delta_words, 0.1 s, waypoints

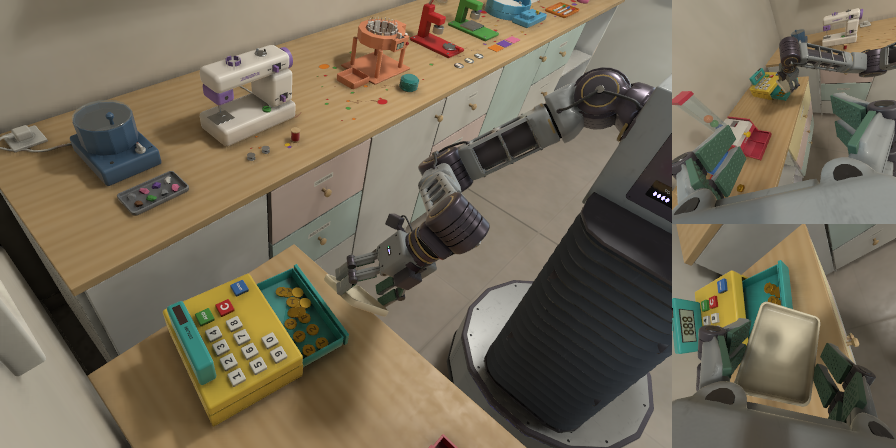R 107 683 500, -54 84 3, 84 54 11, 89. L 542 436 324, -84 47 29, 33 1 94, 112. Camera 818, 6 72 70, 100 -8 0

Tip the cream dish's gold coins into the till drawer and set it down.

R right 11 down 7 near 14 tipaway 7 ccw 5 tipright 1 close 9 L right 0 tipaway 0
